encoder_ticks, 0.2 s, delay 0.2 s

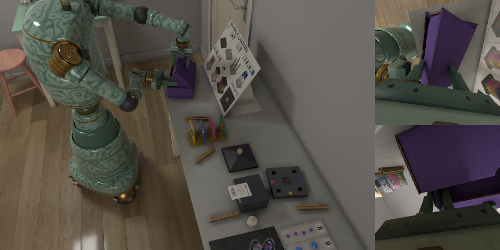R joints 51 9 -97 90 7 -127 152, 502 -33 881, 97 -24 -10, 25 97 6, 20. L joints 76 8 -69 65 114 -127 -6, 536 55 923, -13 1 -99, 97 -21 -13, 61. Torso joints 332. Base. Camera 484 -1363 1986, 3 68 -73, 99 -9 -4
2623,2147,940,3067,2124,603,3773,20,2918,2143,1263,2782,3346,608,1983,61,332,0,0,2048

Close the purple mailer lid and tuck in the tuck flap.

2579,2155,958,3111,2096,564,3757,20,2911,2151,1264,2801,3331,618,1984,58,332,0,0,2048
